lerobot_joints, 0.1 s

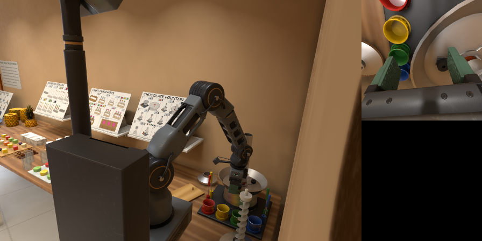R joints 30 36 109 11 37 40, 443 -198 157, 4 11 -99, 98 20 6, 82. Torso joints 580. Base. Camera -481 -359 727, 86 42 -28, 44 -90 4
{"j1.pos": 30.1, "j2.pos": 35.6, "j3.pos": 109.1, "j4.pos": 10.5, "j5.pos": 37.0, "j6.pos": 39.7, "grip.pos": 87, "t1.pos": 580.2, "forward.pos": 0.0, "left.pos": 0.0, "turn_left.pos": 0.0}

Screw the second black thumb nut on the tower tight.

{"j1.pos": 30.1, "j2.pos": 33.2, "j3.pos": 109.6, "j4.pos": 9.9, "j5.pos": 37.5, "j6.pos": 35.5, "grip.pos": 44, "t1.pos": 580.2, "forward.pos": 0.0, "left.pos": 0.0, "turn_left.pos": 0.0}
